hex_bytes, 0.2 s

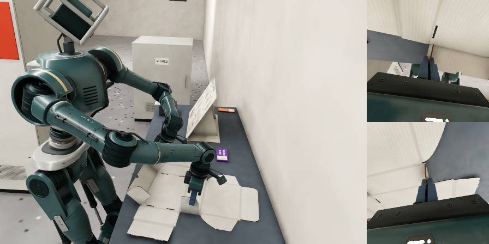R 59 693 863, -14 99 2, -19 -1 -98, 2. L -94 687 1128, -36 93 7, -20 0 -98, 2. Base. Camera 753, 2 40 92, 100 -4 0

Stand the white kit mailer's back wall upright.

800800800800800800FFF86A8017E37FB64C7FEFFD800800800
